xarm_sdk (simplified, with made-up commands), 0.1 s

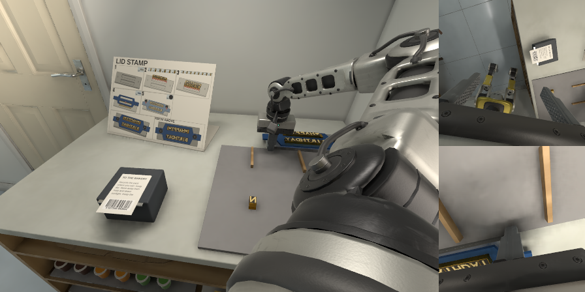R 266 -628 883, 3 -7 -100, 90 44 0, 0. L 401 -41 1276, 0 0 -100, 0 -100 0, 110. Base. Head -55 35. Camera 90 -71 1279, 47 -67 -58, -82 -58 0
right.set_servo_cartesian([266.2, -628.2, 883.2, -179.9, 4.3, 116.3])
right.set_gripper_position(0)
left.set_servo_cartesian([401.0, -40.7, 1276.0, 179.9, -0.1, 0.0])
left.set_gripper_position(850)
base.move(0.0, 0.0, 0.0)
head.move(-54.6, 35.2)

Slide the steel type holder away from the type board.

right.set_servo_cartesian([274.8, -640.3, 883.2, -180.1, 5.3, 113.8])
right.set_gripper_position(2)
left.set_servo_cartesian([401.6, -41.7, 1275.7, 180.0, 0.0, 0.0])
base.move(-0.1, 0.3, 0.0)
